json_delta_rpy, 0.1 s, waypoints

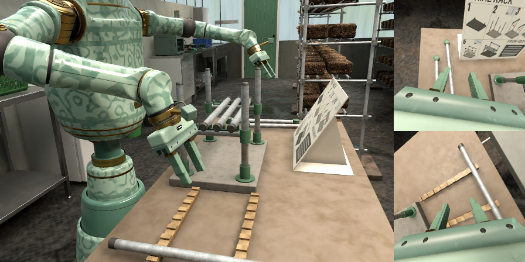R 456 -369 180, 40 2 -92, -26 -96 -13, 48. L 560 537 265, 56 -15 -81, -26 -97 0, 44. Base. Camera 662 -987 483, -28 91 -30, 96 28 -4

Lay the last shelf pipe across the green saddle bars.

{"right": {"position": {"x": 7.4, "y": -60.4, "z": -50.0}, "rotation": {"roll": -6.6, "pitch": -5.9, "yaw": 10.0}}, "left": {"position": {"x": 0.3, "y": 0.5, "z": -0.5}}, "base": {"forward": 0.0, "left": -0.6, "turn_left": 0.0}}
